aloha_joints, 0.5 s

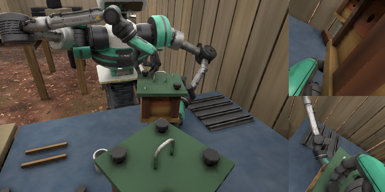R joints 122 41 -89 113 113 -60 -5, 410 20 256, 1 0 -100, 20 98 0, 30, tips 14 24 124, 24 69 125, 6 70 125, -9 40 65, -21 40 60. L joints 39 66 -60 118 126 -2 9, 475 64 57, 1 -95 -30, -100 -1 0, 78, tips 15 2 124, 24 -91 126, 6 -91 126, -10 -43 56, -22 -42 51. Torso joints 197. Base. Camera 994 -168 513, -82 26 -51, 30 95 0
[0.683, 1.146, -1.042, 2.057, 2.206, -0.027, 0.162, 0.81, 0.015, 0.002, 0.124, 0.024, -0.091, 0.126, 0.006, -0.091, 0.126, -0.010, -0.043, 0.056, -0.022, -0.042, 0.051, 2.134, 0.709, -1.555, 1.979, 1.979, -1.051, -0.081, 0.32, 0.014, 0.024, 0.124, 0.024, 0.069, 0.125, 0.006, 0.070, 0.125, -0.009, 0.040, 0.065, -0.021, 0.040, 0.060, 0.197, 0.000, 0.000, 0.000]

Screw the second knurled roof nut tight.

[0.680, 1.146, -1.039, 2.057, 2.207, -0.030, 0.162, 0.66, 0.017, -0.033, 0.123, 0.023, -0.072, 0.125, 0.006, -0.073, 0.123, -0.010, -0.043, 0.056, -0.021, -0.042, 0.051, 1.915, 0.383, -1.378, 1.478, 2.335, -1.656, -1.254, 0.32, 0.015, 0.024, 0.124, 0.024, 0.069, 0.125, 0.006, 0.070, 0.125, -0.009, 0.040, 0.066, -0.021, 0.040, 0.060, 0.197, 0.000, 0.000, 0.000]
